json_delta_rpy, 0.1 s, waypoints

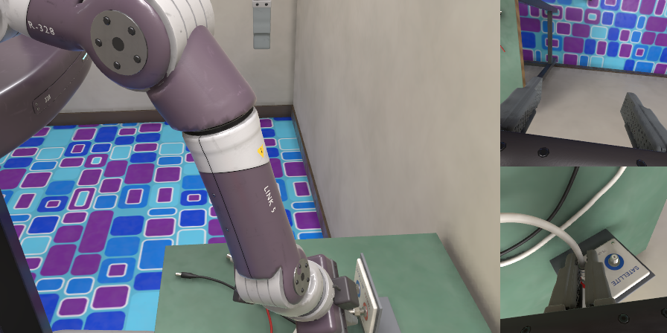R 563 -251 859, 46 42 -78, -9 89 44, 11. L 446 170 1120, 0 0 -100, 0 100 0, 94. Base. Camera 450 -712 1410, -3 83 -55, 100 2 -1

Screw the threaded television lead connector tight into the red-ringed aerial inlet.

{"right": {"position": {"x": 1.0, "y": -0.6, "z": 0.3}, "rotation": {"roll": 24.4, "pitch": 2.1, "yaw": -0.4}, "grip": 0.08}, "left": {"position": {"x": 0.6, "y": 1.4, "z": -0.6}}, "base": {"forward": 0.0, "left": -0.1, "turn_left": 0.0}}
